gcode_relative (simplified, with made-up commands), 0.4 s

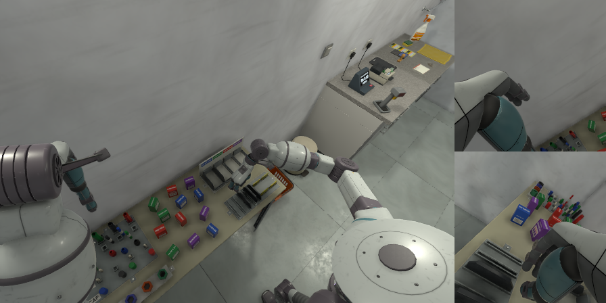R 629 -137 100, 1 1 -100, -2 100 1, 17, tips 21 39 153, 34 77 155, 9 77 154. L 681 423 686, 0 0 -100, -100 0 0, 119, tips 21 14 152, 30 -130 154, 6 -130 154. Base. Camera 280 344 1197, 41 -42 -81, -63 -77 8

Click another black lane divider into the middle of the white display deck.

T1 G91 G1 X-53.5 Y-5.3 Z-12.5 A-0.3 B-0.2 C1.2 S17.1
